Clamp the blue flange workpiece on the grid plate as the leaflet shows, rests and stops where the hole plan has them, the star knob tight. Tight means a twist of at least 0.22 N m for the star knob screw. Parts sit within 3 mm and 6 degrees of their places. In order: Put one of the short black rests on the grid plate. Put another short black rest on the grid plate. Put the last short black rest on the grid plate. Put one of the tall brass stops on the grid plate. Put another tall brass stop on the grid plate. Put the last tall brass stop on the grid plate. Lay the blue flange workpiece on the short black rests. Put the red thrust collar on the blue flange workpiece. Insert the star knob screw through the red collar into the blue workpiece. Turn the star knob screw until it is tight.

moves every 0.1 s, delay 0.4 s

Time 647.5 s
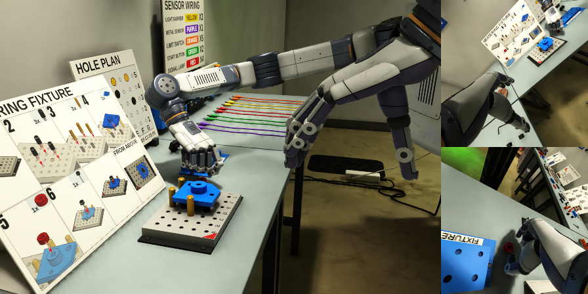C519 R489599481500600501579501439026t517518606i516575608m506544574r490540566l479539559e534545537 L536542356500600500590500456096t515512623i521394624m504394625r487393622l472396602e629509307

R499514500
R500511500
R500506500
R500502500
hold
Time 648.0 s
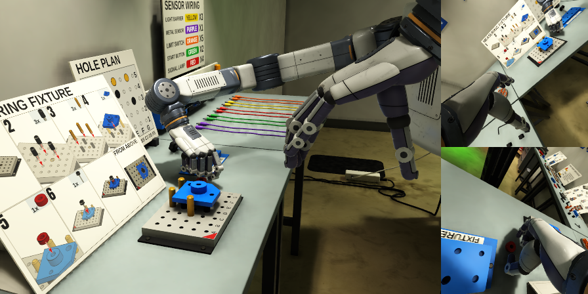C519 R489602481500600501579500439026t517518606i516575608m506544574r490540566l479539559e534546536 L536542356500600500590500456096t515512623i521394624m504394625r487393622l472396602e629509307

hold
Rt500505500i500495500
hold
Ri501495500
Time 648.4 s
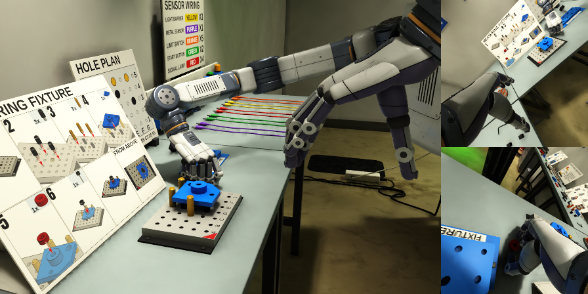C519 R489606481500600501579500439026t517518606i516575608m506544574r490540566l479539559e534548536 L536542356500600500590500456096t515512623i521394624m504394625r487393622l472396602e629509307

Ri501495500
Ri500495500
Rt501502500i501495500
Rt501503500i501495500
Rt501504500i501495500
